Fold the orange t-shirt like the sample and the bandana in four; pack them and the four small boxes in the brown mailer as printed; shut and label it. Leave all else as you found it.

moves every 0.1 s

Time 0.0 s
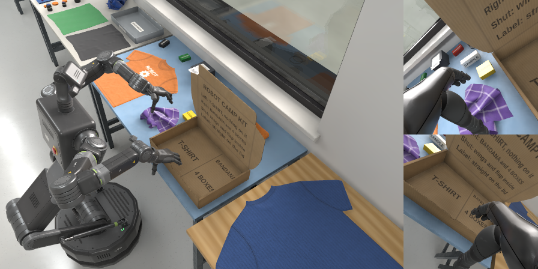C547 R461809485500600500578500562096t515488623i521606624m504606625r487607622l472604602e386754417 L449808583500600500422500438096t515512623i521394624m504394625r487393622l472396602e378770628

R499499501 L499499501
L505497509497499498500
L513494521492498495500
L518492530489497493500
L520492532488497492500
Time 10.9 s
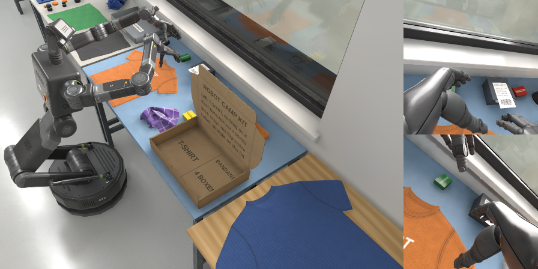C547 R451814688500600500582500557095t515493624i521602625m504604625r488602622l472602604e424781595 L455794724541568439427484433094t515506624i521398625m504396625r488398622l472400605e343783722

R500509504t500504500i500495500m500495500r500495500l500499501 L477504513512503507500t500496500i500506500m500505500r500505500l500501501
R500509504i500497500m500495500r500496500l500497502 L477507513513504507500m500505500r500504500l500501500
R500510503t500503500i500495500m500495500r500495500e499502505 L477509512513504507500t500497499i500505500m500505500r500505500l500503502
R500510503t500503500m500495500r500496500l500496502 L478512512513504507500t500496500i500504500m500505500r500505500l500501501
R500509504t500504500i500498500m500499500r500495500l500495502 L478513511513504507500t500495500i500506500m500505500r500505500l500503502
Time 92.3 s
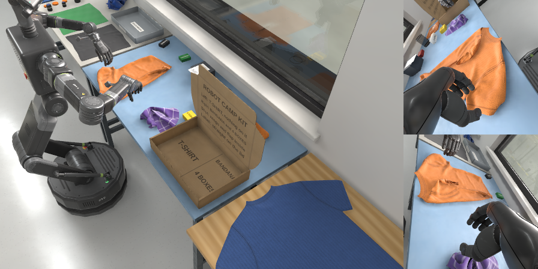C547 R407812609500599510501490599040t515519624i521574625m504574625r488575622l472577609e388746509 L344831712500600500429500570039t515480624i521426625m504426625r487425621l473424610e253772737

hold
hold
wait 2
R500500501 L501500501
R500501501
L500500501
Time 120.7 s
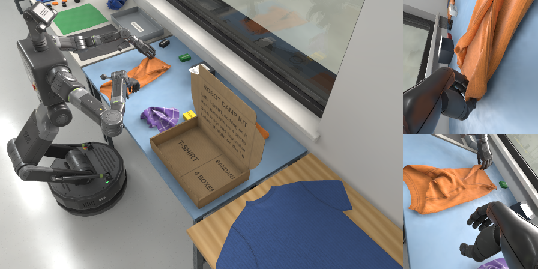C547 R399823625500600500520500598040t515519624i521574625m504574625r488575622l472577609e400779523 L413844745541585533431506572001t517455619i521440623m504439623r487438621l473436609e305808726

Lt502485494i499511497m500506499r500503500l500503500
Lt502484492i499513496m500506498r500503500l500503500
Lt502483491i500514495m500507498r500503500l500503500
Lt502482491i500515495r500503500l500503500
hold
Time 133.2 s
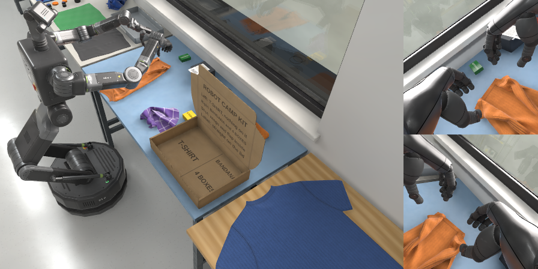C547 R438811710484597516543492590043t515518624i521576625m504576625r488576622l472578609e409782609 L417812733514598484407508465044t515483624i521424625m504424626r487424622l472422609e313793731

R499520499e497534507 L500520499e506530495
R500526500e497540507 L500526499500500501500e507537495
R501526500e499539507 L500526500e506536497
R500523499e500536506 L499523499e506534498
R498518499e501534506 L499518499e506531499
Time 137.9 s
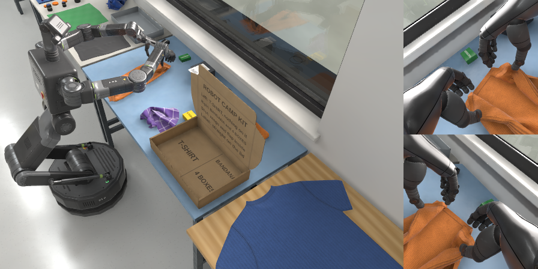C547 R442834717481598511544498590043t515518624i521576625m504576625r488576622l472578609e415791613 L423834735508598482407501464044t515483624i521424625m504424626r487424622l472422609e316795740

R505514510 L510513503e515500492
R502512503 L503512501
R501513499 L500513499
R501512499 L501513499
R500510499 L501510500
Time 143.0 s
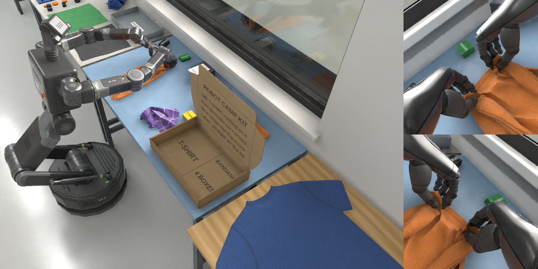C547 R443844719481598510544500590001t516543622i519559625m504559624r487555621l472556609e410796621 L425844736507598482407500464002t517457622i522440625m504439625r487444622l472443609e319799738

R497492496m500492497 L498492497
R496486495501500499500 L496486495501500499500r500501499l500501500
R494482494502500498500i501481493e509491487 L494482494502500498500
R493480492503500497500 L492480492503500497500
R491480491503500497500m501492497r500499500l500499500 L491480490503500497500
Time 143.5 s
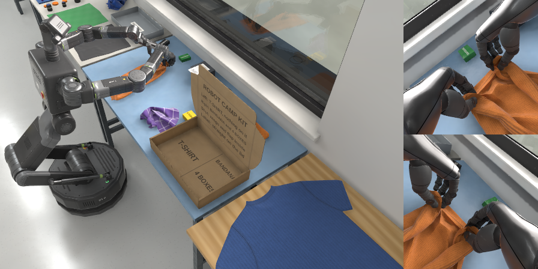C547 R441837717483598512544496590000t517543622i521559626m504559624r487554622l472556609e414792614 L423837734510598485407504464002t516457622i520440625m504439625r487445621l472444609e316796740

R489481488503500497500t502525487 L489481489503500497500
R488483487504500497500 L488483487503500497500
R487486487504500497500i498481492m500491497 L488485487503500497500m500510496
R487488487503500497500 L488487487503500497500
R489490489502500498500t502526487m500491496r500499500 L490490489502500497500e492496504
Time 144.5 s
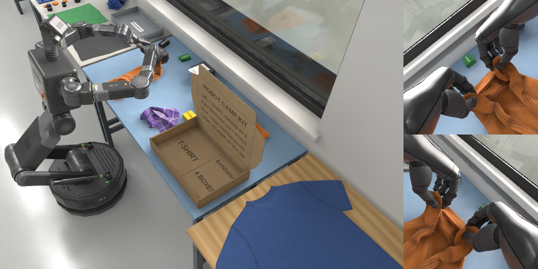C547 R433827709491598520543486589000t517544622i520559626m504558625r487552622l472554609e421790599 L415827726518598493408514464001t516457622i520440625m504440625r487446621l472444609e308793744

hold
R500496498 L499496499
R499490498e496502503 L499489499e501503496
R499481499e491502504 L499481499e501502491
R499475499500500499500e488496506 L499476498e501496489
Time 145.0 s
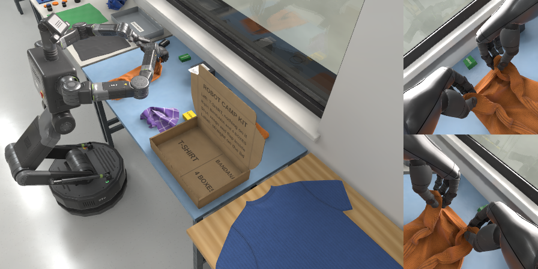C547 R433823709491598520543486589000t516544622i517559626m504558625r487552622l472554609e419790599 L415823726518598492408514464001t516457622i520440625m504440625r487446621l472444609e308794742

R499472499e488492506 L499472498501500499500e502492489
R499475499e489490506 L499474499e502490490
R499478499e490488505 L500478499e502488490
R500480499e490487504 L500480500e501487491
R500480500e490486504 L500480499e501487491
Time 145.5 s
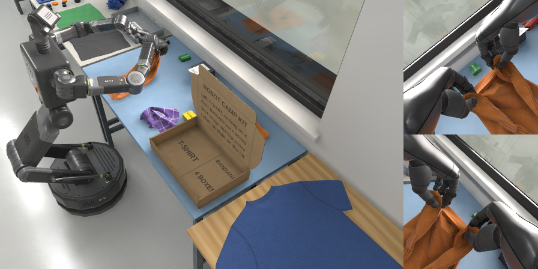C547 R433810709492598520543486589000t516544622i517559626m504558625r487552622l472554609e414784602 L415810726518598493408515464001t516456622i520440625m504440625r487446621l472444609e309788737

R499480499e491486504 L499480499e501486491
R499480499e491486504 L499481500e501486492
R499480499e491486505 L500480499e502486492
R500481499e491486505 L500481499e503487491
R500481499e491486505 L500481499500500501500e503488491
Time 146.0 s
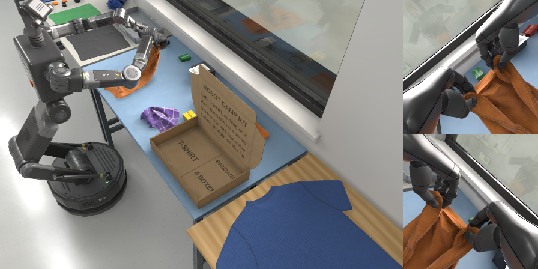C547 R433800709492598520543486589000t516544622i517559626m504558625r487552622l472554609e409776604 L415800726518598493408515464001t516456622i520440625m504440625r487446621l472444609e309780733

R499483500e490488506 L499482499e503490490
R500487499e489490506 L499486500e501492490
R500493499500500501500e491497506 Le502498491
R499498499e495502505 L500499499500500500500
hold
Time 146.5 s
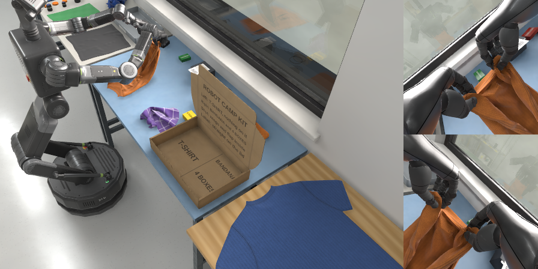C547 R433795709490598519543486589000t516544622i517559626m504558625r487552622l472554609e404773606 L415795726517598492408514464001t516457622i520440625m504440625r487446621l472444609e310778729

hold
hold
hold
hold
hold
hold
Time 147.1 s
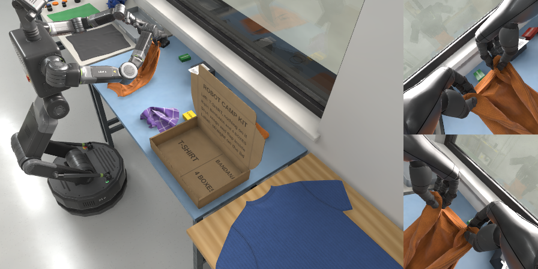C547 R433795709491598520543486589000t516544622i517559626m504558625r487552622l472554609e405773606 L415795726518598493408514464001t516457622i520440625m504440625r487446621l472444609e310778729

R496499495501500499500 L496499495501500499500
R492500491502500498500 L491500491502500498500
R488502486503500496500 L487501486503500497500
R485503482504500496500 L484502482503500496500
R482505479505500495500 L482504479504500495500t503475487
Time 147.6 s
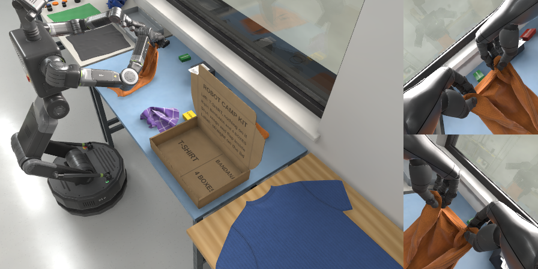C547 R429796704495597524542480588000t516544622i517559626m504558625r487552622l472554609e406779598 L411796721522597496408519465001t516456622i520440625m504440625r487446621l472444609e305781730

R480506478505500495500 L480506479505500495500i499519492
R480507478505499495500 L480507478505501495500
R480508478505499495500 L480507478505501495500
R480509479505500495500 L480508479505500495500
R480509480504500496500 L480508480504500496500
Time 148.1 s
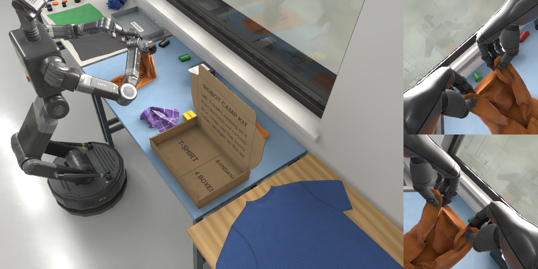C547 R419800693505594533539467586000t516544622i517559626m504558625r487552622l472554609e404790582 L400800710532595505411532468001t515456622i518440625m504439625r487446621l472444609e295789730

R481510480503500497500 L481510479503500497500
R481511480503500497500 L481511480503500497500
R481512480503500497500 L480513480503500497500
R481513480503500497500m501491496 L481513480503500497500
R482514481503500497500 L482514481503500497500
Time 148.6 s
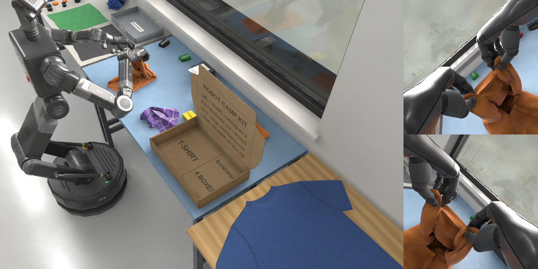C547 R409807683511591539537460584000t516545622i517559626m504558625r487552622l472554609e399798569 L390806700537592511413539470001t515456622i518440625m504439625r487446621l472444609e287797727

R481515481503499497500 L481515481503500497500e486511494
R482515482503499497500 L481515482503500498500
R482515482503500498500 L482515482503500498500
R482515482502500498500e487509478 L483516482502500498500
R483516483e488507479 L483516482
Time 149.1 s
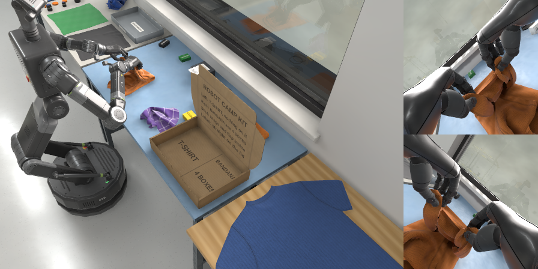C547 R400815673515589544535454581000t516545622i517559626m504558625r487552622l472554609e392805556 L381815690542590515415545472001t515456622i518440625m504439625r487446621l472444609e279804723

R483517483501500499500e485508480 L483517483501500499500
R483518484e483508480 L483517484
R484518484501500499500e482508480 L483518484501500499500
R485518485e482507481 L484518484502500499500
R485518485501500499500e483507482 L485518485
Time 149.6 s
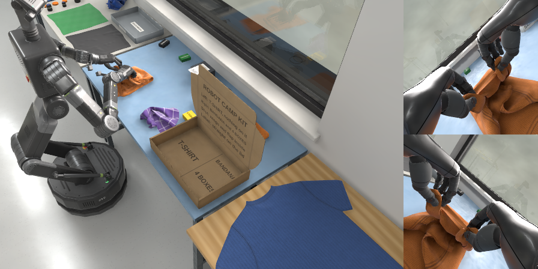C547 R391825664517588545534452581000t516545622i517559626m504558625r487552622l472554609e383809546 L372825681543588517416547473001t515456622i518440625m504439625r487446621l472444609e272810717

R487515488e484505485 L488515488501500499500
R491513491e487504489 L491513491
R494509494500500499500e491502492 L493509494
R497505497 L496505497
hold
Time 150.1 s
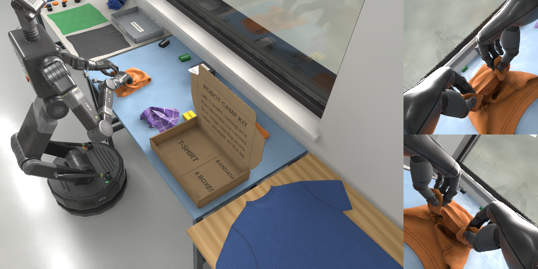C547 R386831660518587546533450580000t516545622i517559626m504558625r487552622l472554609e377811540 L368831677544588518416548474001t515456622i518440625m504439625r487446621l472444609e267812714

hold
hold
hold
R501500501 L501500501
L501500502
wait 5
R500500500 L500500500
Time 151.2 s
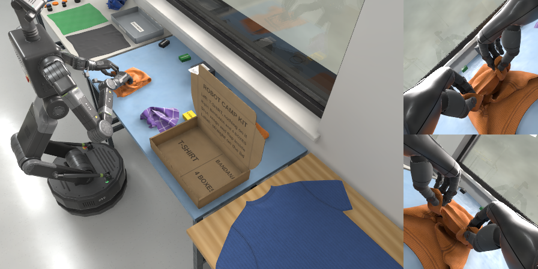C547 R387831660518587546533450580000t516545622i517559626m504558625r487552622l472554609e377811540 L368831677544588518416548474001t515456622i518440625m504439625r487446621l472444609e267812714

R497502498500500501500 L498502497
R495505495499500501500 L495505494499500501500
R493506493499500501500 L493507493
R493507493499500501500 L493506493499500501500
R493506493499500501500 L493506493498500501500
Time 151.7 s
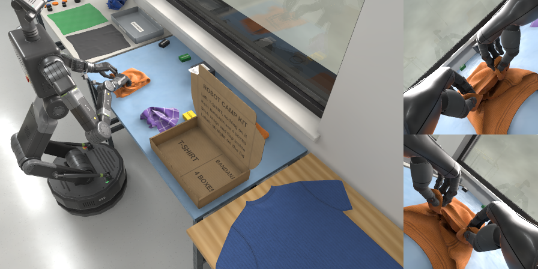C547 R384834657516588545534452581000t516545622i517559626m504558625r487552622l472554609e375811538 L365833674543589517416546473001t515456622i518440625m504439625r487446621l472444609e265814712

R493506493499500501500 L493506493
R493506494499500502500 L493507494499500501500
R494506494498500502500t503525487m500491496 L493507494499500502500t504478489i502518493m501509496
R496504496498500502500t502518492i503483494m500493497r500501500l500501500 L496504496498500502500t503482492i502515495m501508497
R498502499497500502500t500502499i503491497m500497499r500505500l500505500 L498501498497500503500t502484493i501514495m501507497
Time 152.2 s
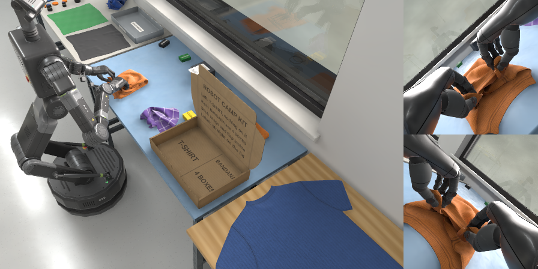C547 R380837654514589543535455582000t517545622i518559626m504558625r487552622l472554609e373811535 L362837671541590515415543472001t516456622i521440626m504439625r487446621l472444609e263815710

R499501500497500503500t499492502i502498499m500501500r500507500l500506500 L500500500497500503500t500489496i499511496m500506498r500499500l500499500
R500500500497500503500t497490502i501500499r500506500l500506500 L500500500497500503500t499501500i499504498m500503499r500495500l500495500
R500501499497500503500t498489502i501503500m500503500r500505500l501505500 L500501500497500503500t499510502i499500500m500500499r500493500l500494500
R499501499497500503500t499493501m500502500 L499501500497500503500t499510502i500499500l500494500
R499500500497500503500t500495500i500504500m500504500r500504500l500504500 L499500500497500503500t499512501i500496500m500497500r500495500l500494500e504497504
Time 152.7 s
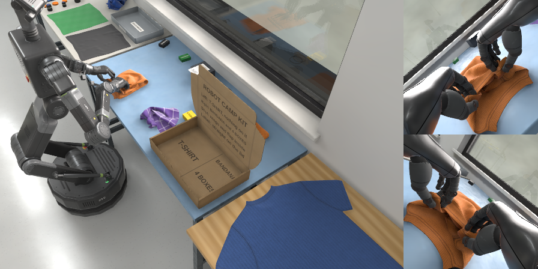C547 R380838653509592538538461584013t515532625i521560625m504561625r487561622l473563609e375810536 L361837670536593510412537469010t515465624i521440625m504439625r487440621l472438609e264815711

R500500500497500503500t500499500i500502500m500502500l500502500 L499500500497500503500t499506501i500497500l500497500
R500500500497500503500t500497500i500504500m500504500r500504500l500504500 L500500500498500503500t500504500i500496500m500496500r500495500l500496500
R500500499497500503500t500498500m500502500 L499500500498500503500m500497500
R498499497497500503500t500497500i500503500m500503500r500503500l500503500 L497500498497500503500t500502500i500497500m500497500r500497500l500497500
R496500495497500503500 L495500497497500503500t500502500r500498500l500498500
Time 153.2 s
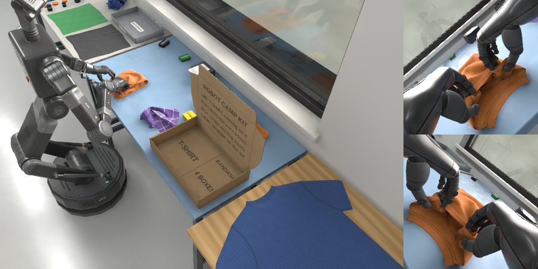C547 R379838652504594533540468586021t515528625i521565625m504565625r487565622l473568609e378809537 L360838669531595505410531468022t515472624i521435625m504434625r487434621l472432609e265814712

R495500494497500503500t500498500i500502500m500502500r500502500l500502500 L494499496497500503500t500502500i500498500m500498500r500498500l500498500
R495500494497500503500i500502500m500502500r500502500l500502500 L494499495496500503500t500502500i500498500m500498500r500498500l500497500
R496499494497500503500t500498500i500502500m500502500r500502500l500502500 L494500495496500503500i500498500
R496498495497500503500i500502500m500502500r500502500l500502500 L494499496497500503500t500502500i500498500m500498500r500498500l500498500
R499493495t501498500i500502500m500502500r500502500l500502500 L494493500499500501500
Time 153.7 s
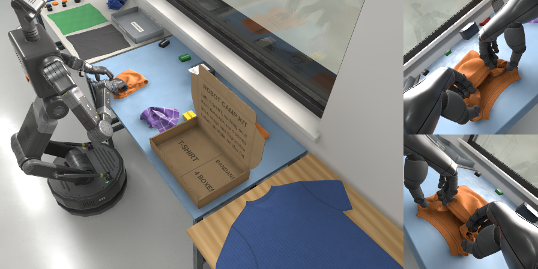C547 R376838649499596528541475588027t514526625i521568625m504568625r487569622l472570609e379808536 L356838667526597499409524466027t515474624i521432625m504432625r487431621l472429609e264814712

R503487495501500499500t501498500i500502500m500502500r500502500l500502500 L495486504501500499500t500502500i500498500m500498500r500498500l500498500
R505483495502500497500t500498500l500502500 L495484505502500498500
R506483497502500498500t500498500i500502500m500502500r500502500l500502500 L497484506502500498500t500502500i500498500m500498500r500498500l500498500
R513483504500500500500t500498500 L504484513501500500500e507491512
R521484512498500502500t500498500i500502500m500502500r500502500l500502500 L512484521498500502500t501503500i500498500m500498500r500498500l500498500
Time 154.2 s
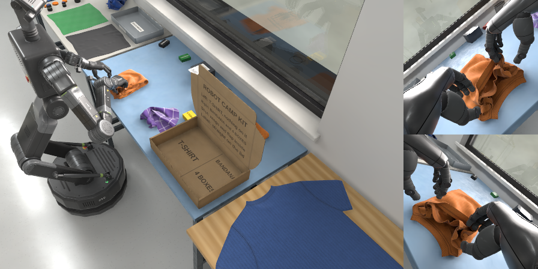C547 R379830647501596530541473587033t515523625i521571625m504571625r487571622l472573609e382804535 L355830670528596501410526467033t514477624i521429625m504429625r487429621l472427609e265811715

R525484517497500503500t500498500 L516483525497500503500
R525484517497500504500t500498500i500502500m500502500r500502500l500502500 L517484525497500503500t500502500i500498500m500498500r500498500l501498500
R524484515497500503500 L516484524497500503500
R524484516497500503500t500498500i500502500r500502500l500502500e521489522 L516484524496500504500t500502500i500498500r500498500l500498500
R526487519496500504500m500501500 L519487526496500504500i500499500m500499500
